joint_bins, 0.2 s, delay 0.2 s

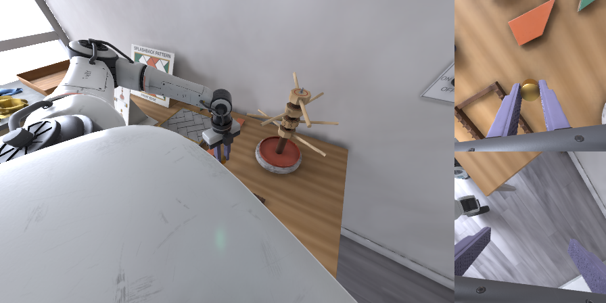R joints 95 42 -72 95 96 -111 -13, 470 -215 290, 0 0 -100, 93 -37 0, 128. L joints 103 82 -125 117 -99 70 126, 347 395 52, -1 0 -100, 100 0 -1, 29. Torso joints 391. Base. Head 53 49. Camera 117 62 558, 40 53 -75, 80 -61 0

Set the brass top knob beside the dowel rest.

130 128 126 127 130 129 128 255 109 127 142 125 124 124 128 0 127 128 128 128 128 128
